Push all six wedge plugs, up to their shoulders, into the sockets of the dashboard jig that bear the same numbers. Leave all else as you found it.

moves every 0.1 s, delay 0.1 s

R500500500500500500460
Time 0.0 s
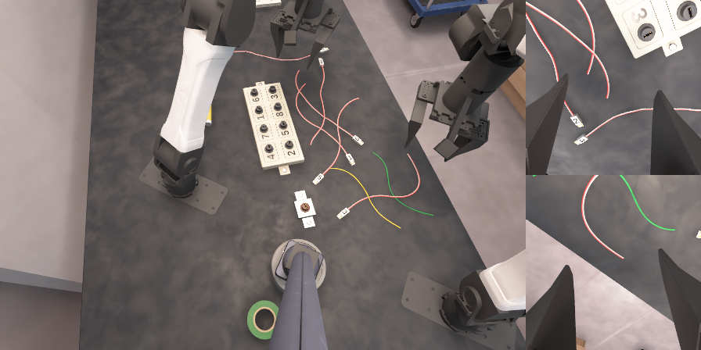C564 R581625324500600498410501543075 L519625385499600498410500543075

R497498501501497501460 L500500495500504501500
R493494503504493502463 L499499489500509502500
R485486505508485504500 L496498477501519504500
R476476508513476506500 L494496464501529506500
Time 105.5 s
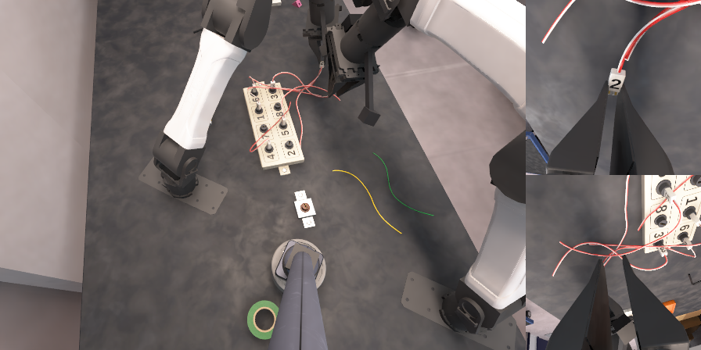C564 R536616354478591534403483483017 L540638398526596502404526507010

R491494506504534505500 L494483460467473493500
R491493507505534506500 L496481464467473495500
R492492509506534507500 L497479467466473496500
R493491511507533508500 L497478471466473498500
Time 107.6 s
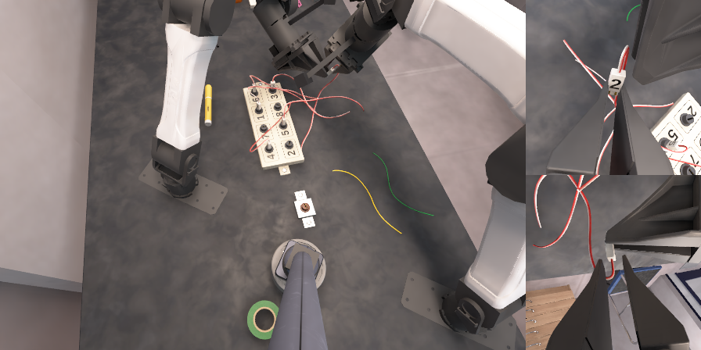C564 R537614370503584555431462562017 L536622372560558446443484419010

R504517509
R504516509
R502511508500501499500
R502509505
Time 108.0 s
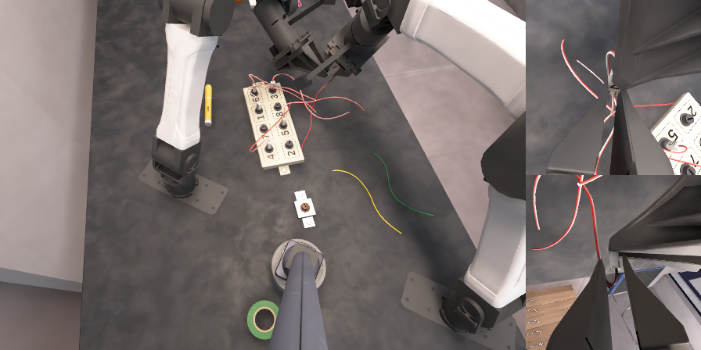C564 R538618372504584554431463563017 L536622372560558446443484419010

hold
hold
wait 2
R501507503499500499483
hold
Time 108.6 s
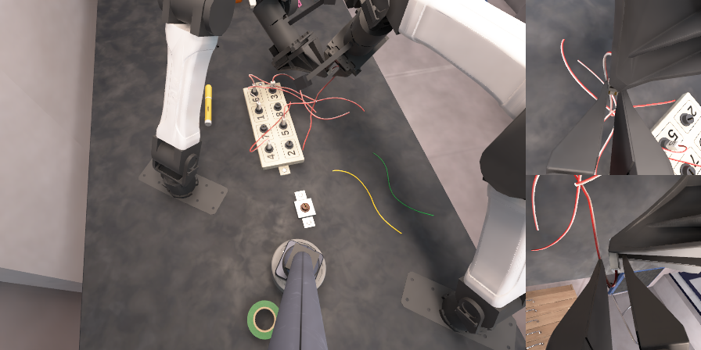C564 R538618372505584554431463563017 L536622372560558446443484419010

R503507502499501499500
hold
R502507502
hold
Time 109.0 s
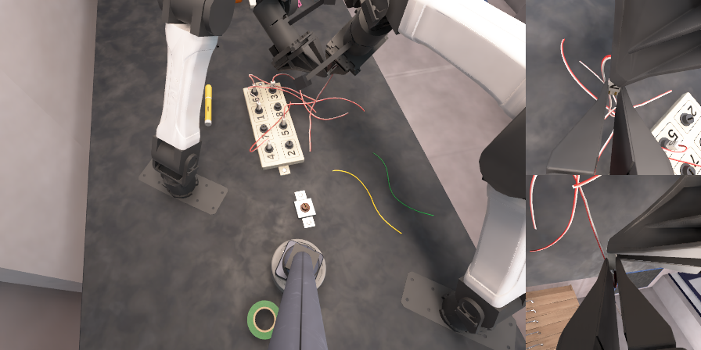C564 R538618373504584554431463563006 L536622372560558446443484419010

hold
L499495499499499500514
hold
hold
L500495500
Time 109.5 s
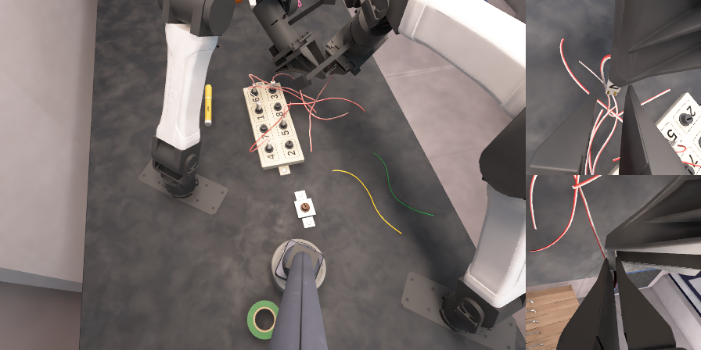C564 R538618373504584554431463563006 L536622372560558446443483419024

L499495501
L496496503
R501507501499500499500 L493498506
R498508498498498498500 L488500511501500499500
R491509490496495495500 L486503514501500500500
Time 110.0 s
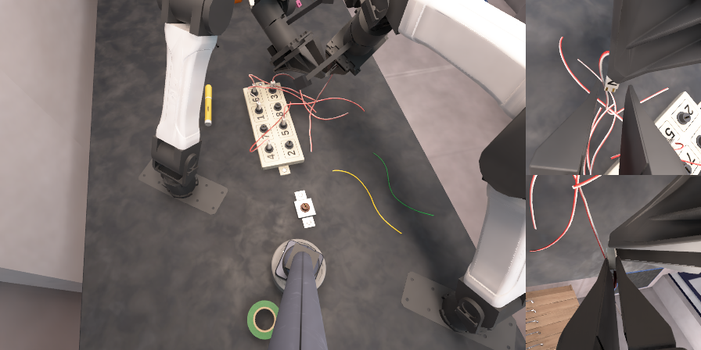C564 R538618372504584554431463562006 L535621372560558446444483419024

R480511478494490492500 L487506513501501501500
R469509466493484490500 L491506508
R463506459493480489500 L495505504
R465505455493479488500 L497503502
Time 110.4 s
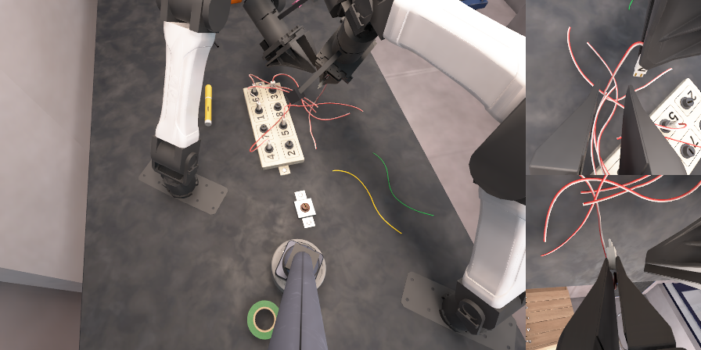C564 R533621367505586550424471558006 L531622376560559446443484419024

R468505454493479487500
R475510458493481487500
R481515467494484489500
R488522477496489492500
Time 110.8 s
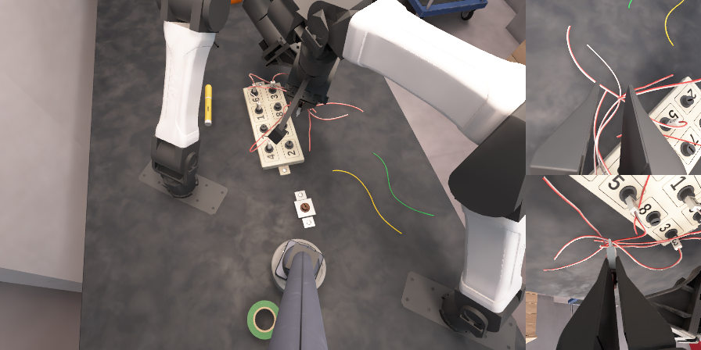C564 R519622348505590543406490533006 L530622376560559446443484419024

R494528487497494494500
R499531493
R501526497499498497500
R502518499
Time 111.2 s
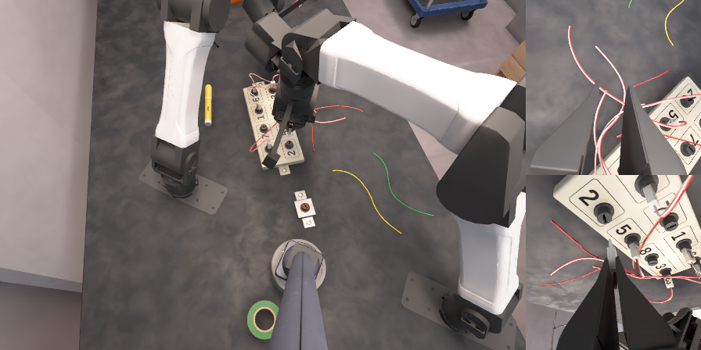C564 R515629342507591540403497524006 L530622376560559446443484419024

R502511499
hold
hold
hold
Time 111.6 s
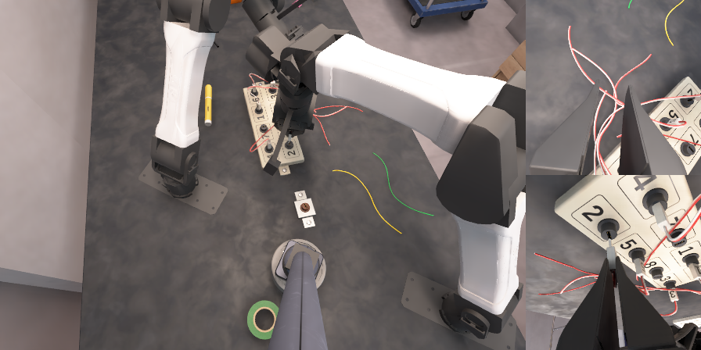C564 R515634341508591540403498523006 L530622376560559446443484419024

hold
R502507501500500498500
R503512501499500498500
R502515500
R501515500
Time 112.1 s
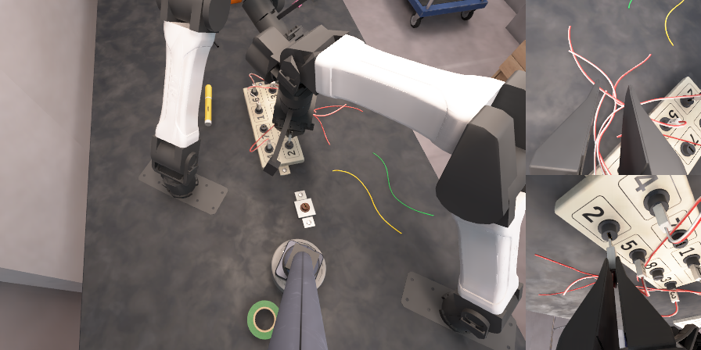C564 R516635342508591540403499524006 L530622376560559446443484419024

hold
R501510500
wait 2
R504511503499501498500
R506512506
R507512507500502497500
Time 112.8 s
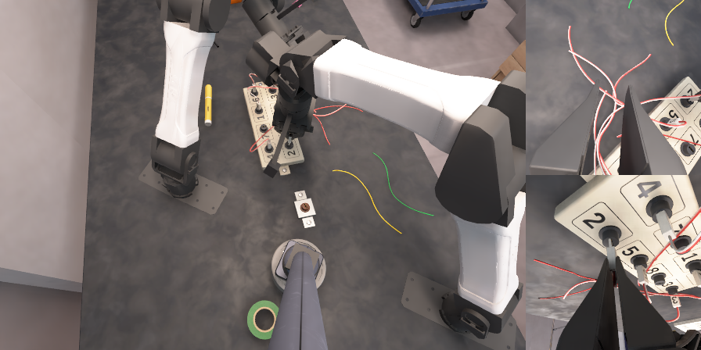C564 R516637342509591539403499524006 L530622376560559446443484419024

R507512508502502497500
R507514504505502496500
R508517499507501494500
R510522491507500492500
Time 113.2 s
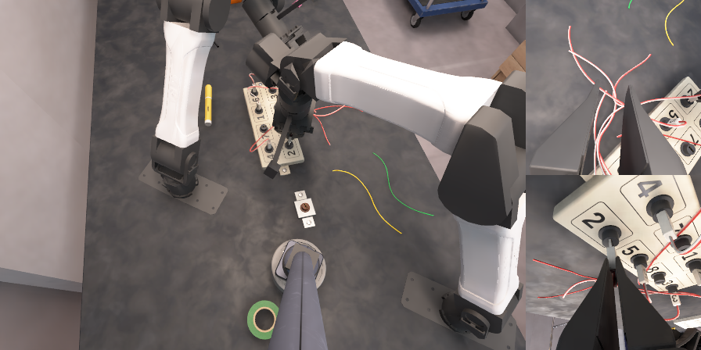C564 R516637342509590543403498524006 L530622376560559446443484419024

R511528484504500490500
R513529484500500491500
hold
hold
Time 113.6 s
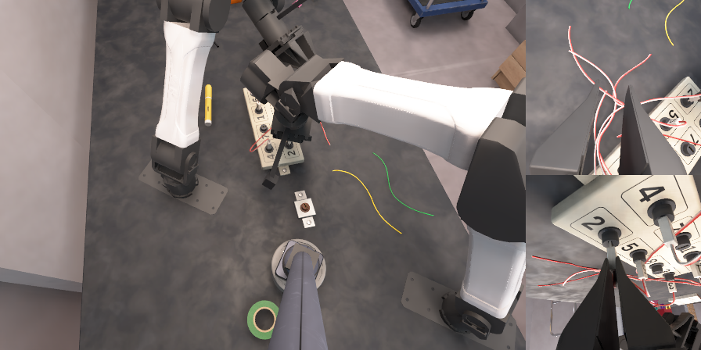C564 R516637341512583554403498524006 L530622376560559446443484419024

hold
R516539476487499491500
R520548468484499490500
R524551465482499489500
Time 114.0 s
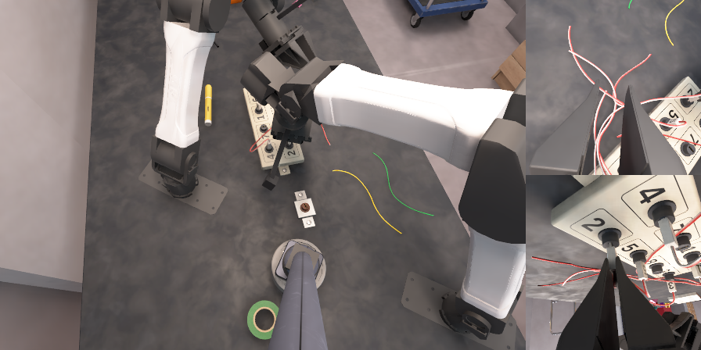C564 R515638340511583554403498523006 L530622376560559446443484419024

R526552463479499487500
R527555460477498486500
R528558457476498485500
R530560455475498484500
R532563453474498484500
R533564452473498483500
R534565450472498483500
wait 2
R520540472484499490500
R508516492495500496500
R501499502501501500500
R496488508505501502500
R495485509506501503500
hold
R495486509
hold
R496486510506501503524
R497489507504501502500
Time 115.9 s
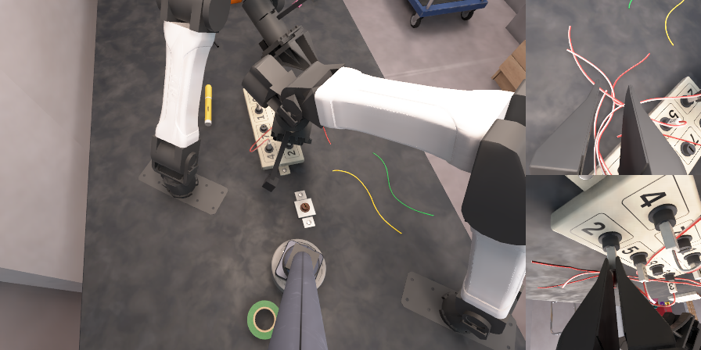C564 R516638341511582556403496524006 L530622376560559446443484419024

R497494503502500501500
R500497500500500500500
R501498499499500500500
R499494495
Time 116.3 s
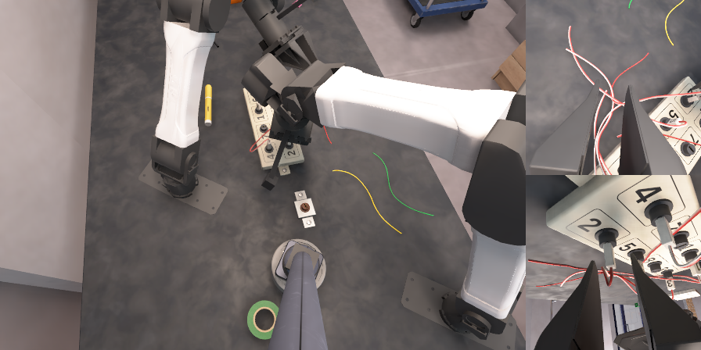C564 R516638342510582556403496524030 L530622376560559446443484419024

R498488493
R497478490
R495467486
R493457486502501503500
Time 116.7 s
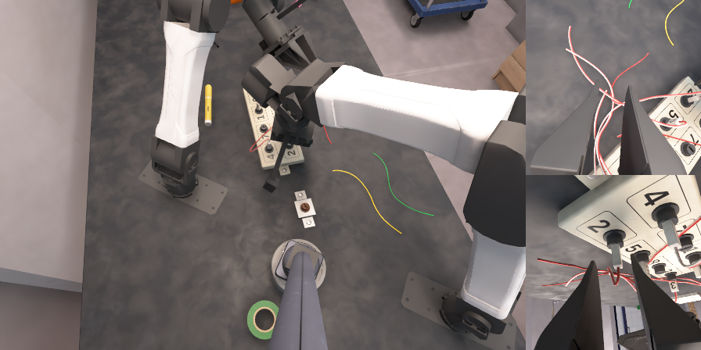C564 R516636339512583554403498524030 L530622376560559446443484419024

R493454489502503505500
R490461498500507511500
R487472506499512518500
R482482515497517526500
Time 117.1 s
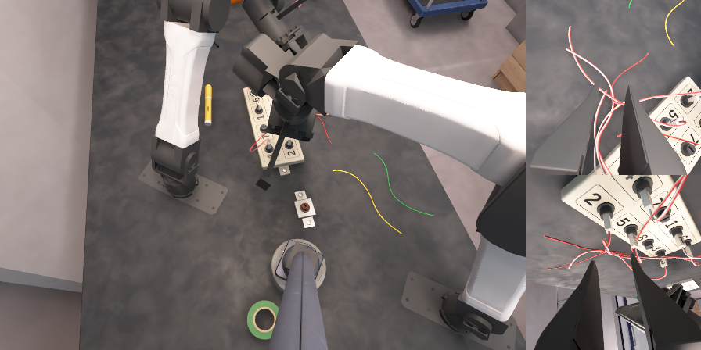C564 R513623335509584554404492528030 L530622376560559446443484419024

R481488524496520531500
R482488532495521533500
R483488534495520531500
R488491527496515524500
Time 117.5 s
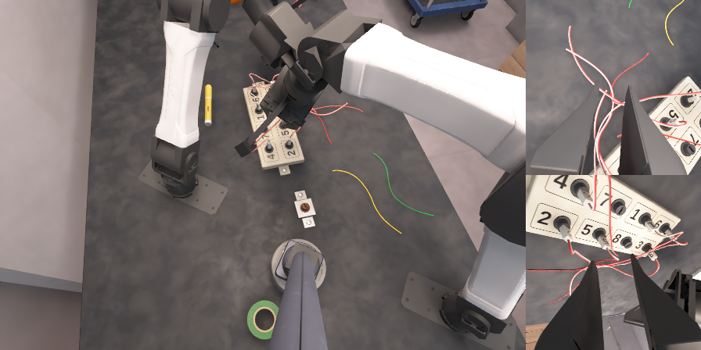C564 R507620341493587549419466548030 L530622376560559446443484419024

R491495520497510517500
R496500513498506509500
hold
R500506502
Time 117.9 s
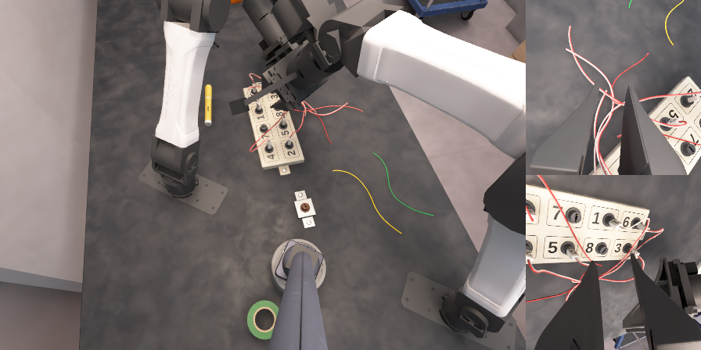C564 R503615351475584548443447563030 L530622376560559446443484419024

hold
L498502502
L496500505501500500500
L493496510504500499500
L489491517507500498500
